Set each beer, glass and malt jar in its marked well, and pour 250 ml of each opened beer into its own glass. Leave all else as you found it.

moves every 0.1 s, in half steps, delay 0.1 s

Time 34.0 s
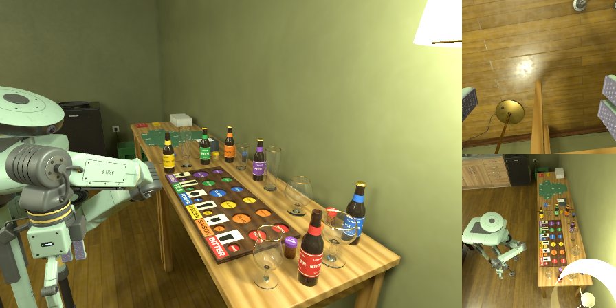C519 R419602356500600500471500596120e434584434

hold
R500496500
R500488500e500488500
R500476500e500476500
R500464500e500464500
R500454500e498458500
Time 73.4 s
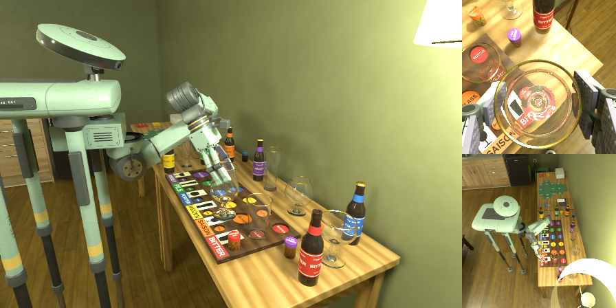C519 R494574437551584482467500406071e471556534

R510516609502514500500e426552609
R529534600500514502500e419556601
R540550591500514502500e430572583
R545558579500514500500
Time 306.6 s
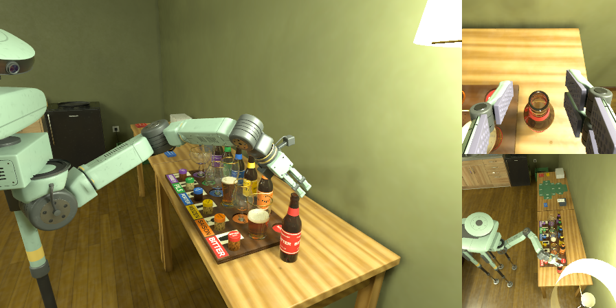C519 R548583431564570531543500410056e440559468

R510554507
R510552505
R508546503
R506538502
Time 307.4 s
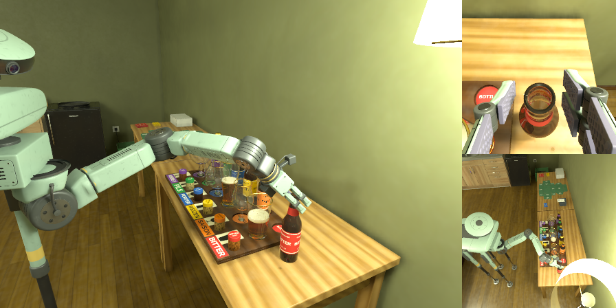C519 R550597433564571530543500410051e441566470

hold
hold
hold
hold
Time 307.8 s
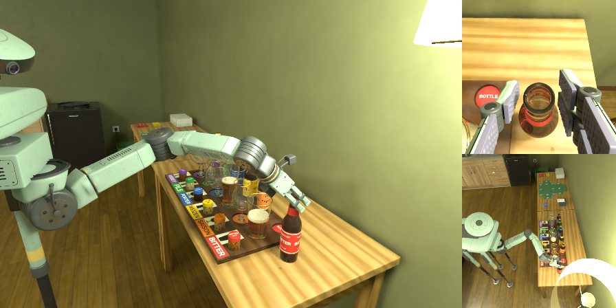C519 R550597433564571531544500410034e441566470

hold
hold
hold
hold
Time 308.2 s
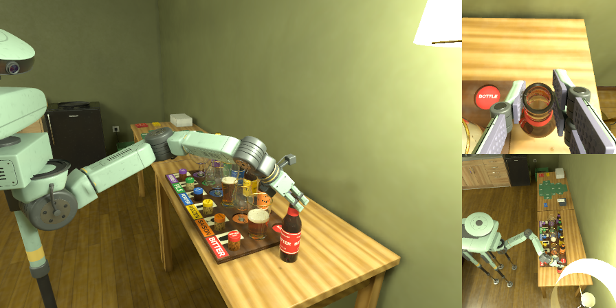C519 R550597433564571531544499410029e441566470

hold
R500494500498500500500
R500488500496500498500
R500476500496500498500
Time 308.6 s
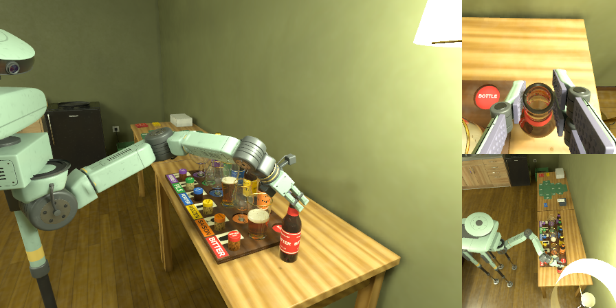C519 R550596433564571530544498410028e441566470

R500468498496502498500
R500466498494502498500
R498472500494500496500
R498480500
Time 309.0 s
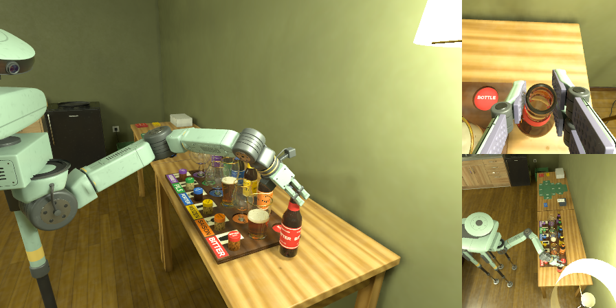C519 R550591433565571527543494410028e440564471

hold
R500498500
hold
R502498502
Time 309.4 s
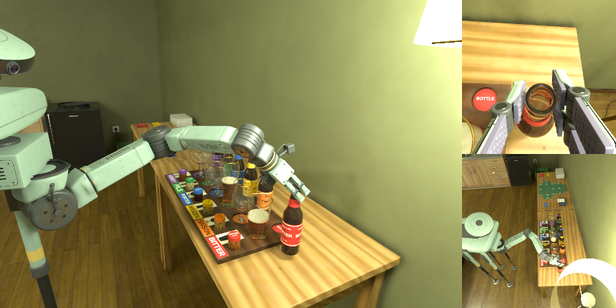C519 R550589433566570526543493410027e439564471

R515494513
R530488528
R547482545
R554480558500500500500
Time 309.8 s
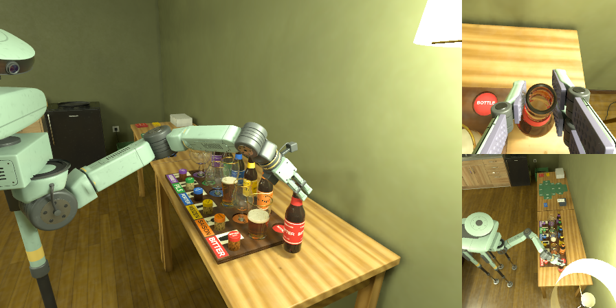C519 R555588437566571526544493410027e441564469

R543484575
R522490590
R483492595500500500500
R452496589
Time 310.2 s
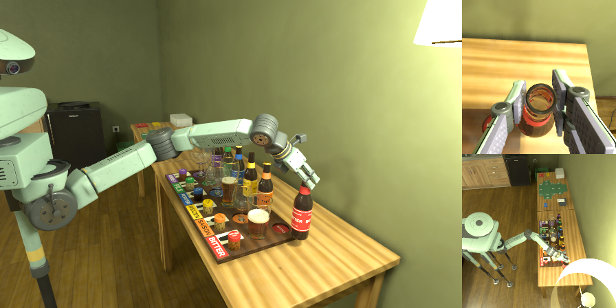C519 R561586455566571526543493410027e440566471

R438498578
R445504564
R467520536
R487534513
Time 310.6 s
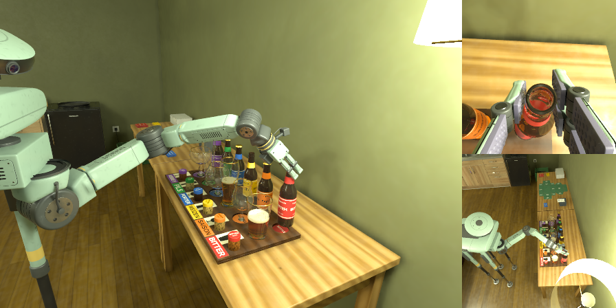C519 R550587468566571526543493410027e428567482

R498528500
hold
hold
hold
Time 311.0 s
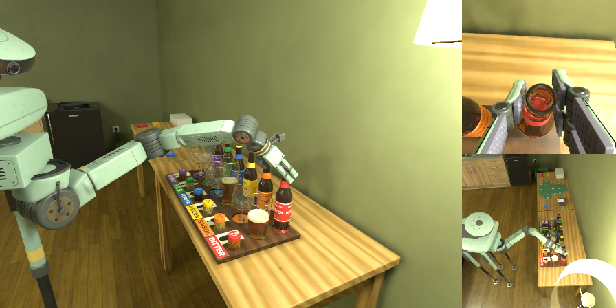C519 R550591468565571526544493410027e428569482

hold
hold
R500500500
R502504498
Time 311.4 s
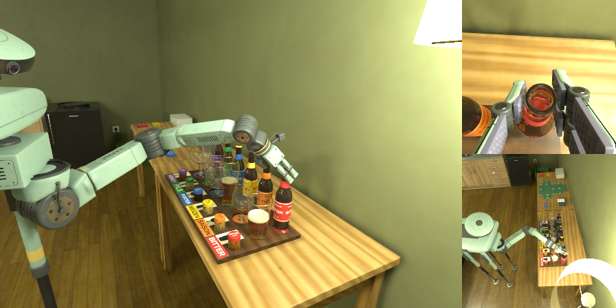C519 R550591468565571526544493410027e428569482

R502508498
R500510500
R498510500
R498510500
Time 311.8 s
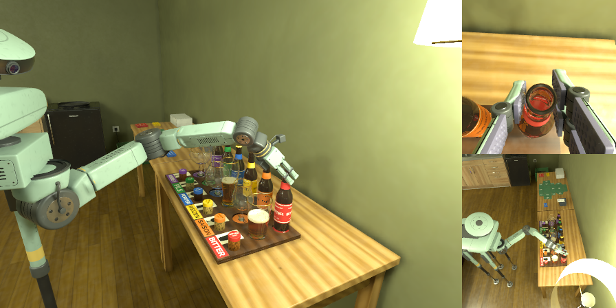C519 R551593468565571526544493410027e428570483

R500510500
R500510500
R500506500
hold
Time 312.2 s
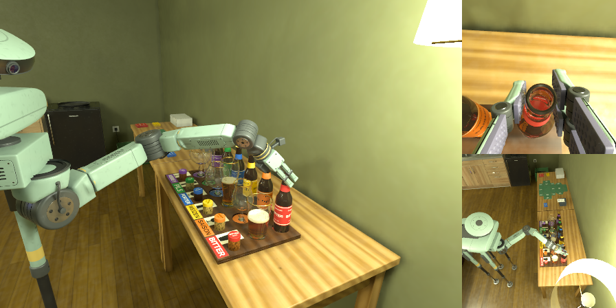C519 R551595468566571526544493410027e428571483

hold
R500504500500500500522
hold
hold
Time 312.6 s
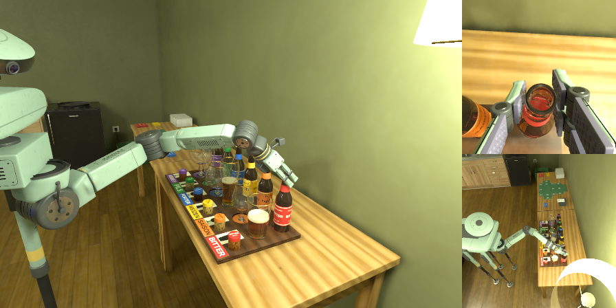C519 R551595468566571526544493410032e428571483

hold
hold
hold
hold
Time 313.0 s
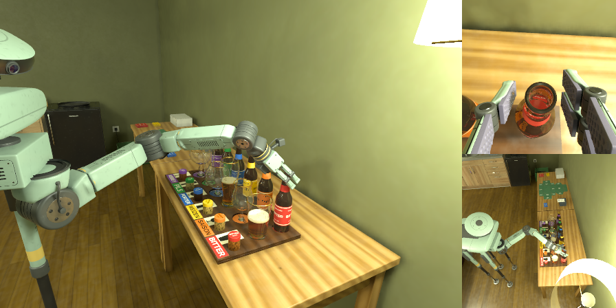C519 R551595468566571526544493410050e428571483

hold
R498478498
R496456498502500500504
R486438493504496500500
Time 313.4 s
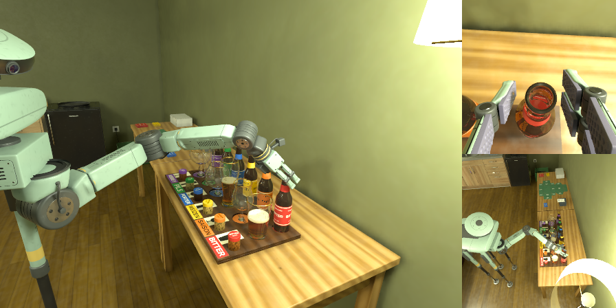C519 R550591468566571527544494410051e428569482

R475432490504490498515
R463436487504480496500
R455444487506472494522
R453454487509466493500e501476490
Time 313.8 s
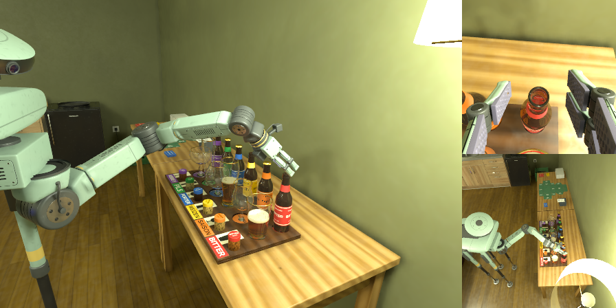C519 R544579466564569535552495415068e426560480

R453458489511464493519e509486487
R455460489511464493500
R455460487510464495522
R455460487510464495500
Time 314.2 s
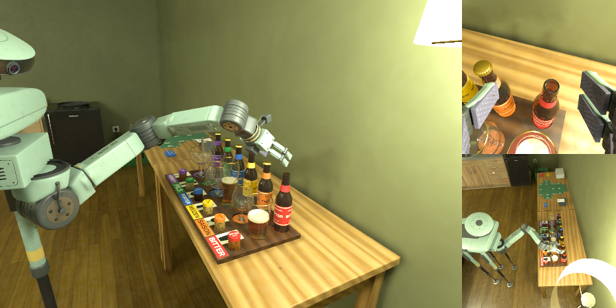C519 R535570464556562555571497430093e427555477

R455460487510464497517
R459464489510466497500
R461466489508470499512
R468474492508476499500
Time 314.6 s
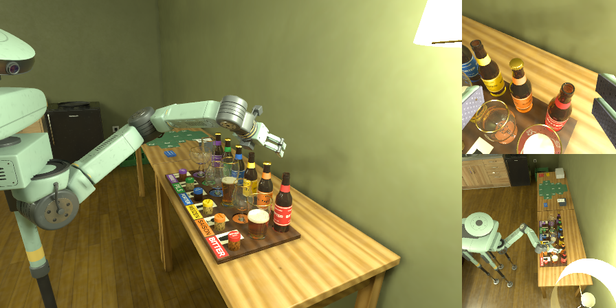C519 R526562461543556571586499449116e429547470

R476480494506482500500
R488490497504488500500
R496496498
hold
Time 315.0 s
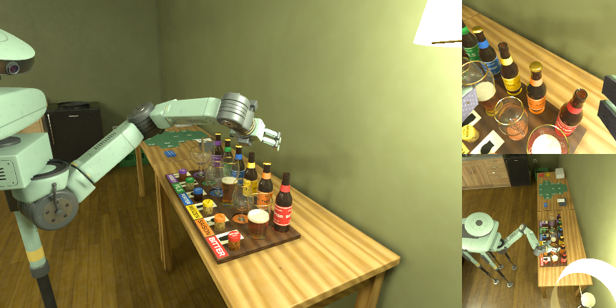C519 R521559460535553577591500459120e430545467

hold
hold
hold
hold
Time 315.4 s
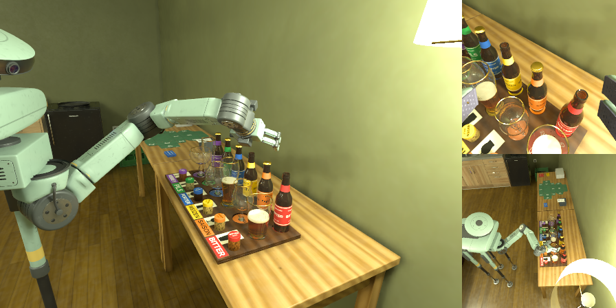C519 R521559460535553577591500459120e430545467

hold
hold
hold
hold
